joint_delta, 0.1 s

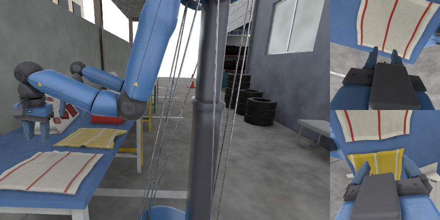R joints -12 10 103 7 -103 -77, 507 -94 974, 13 16 -98, 99 2 13, 94. L joints -4 9 103 8 -104 -84, 511 158 971, 13 -14 -98, -99 -1 -13, 40. Torso joints 791. Base. Camera 91 740 1232, -4 -97 -26, -100 3 3

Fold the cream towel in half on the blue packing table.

R480506466487518524460 L503504467488517483504 B500500500
